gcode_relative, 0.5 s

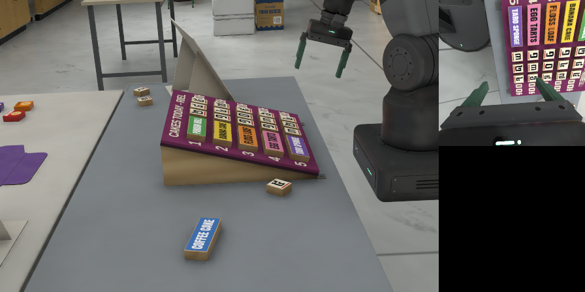R 222 -328 1017, 27 0 -96, 96 1 27, 104. Base. Camera 470 1196 1424, 2 -93 -38, -100 0 -5

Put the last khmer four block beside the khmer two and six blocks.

G91 G1 X-5.7 Y7.1 Z11.1 A0.0 B0.0 C0.0 S109.6
